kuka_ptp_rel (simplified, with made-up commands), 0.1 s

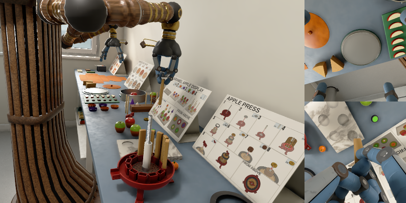R joints 62 86 -83 119 91 -99 28, 579 -296 309, -2 0 -100, 87 49 -2, 0, tips 0 34 119, 18 -2 179, -2 18 180, 18 0 147. L joints -49 -66 103 139 83 -116 138, 216 601 287, 0 0 -100, 71 -71 0, 195, tips 0 110 179, 110 0 179, 0 -110 179, -110 0 179. Torso joints 446. Base. Camera 495 -1229 479, 5 96 -28, 100 -2 9

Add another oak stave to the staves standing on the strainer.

R: PTP_REL {A1 2.29, A2 0.31, A3 0.10, A4 -0.64, A5 0.27, A6 -0.04, A7 -1.33}
L: PTP_REL {A1 -0.05, A2 -0.05, A3 0.10, A4 -0.01, A5 0.11, A6 -0.03, A7 0.05}
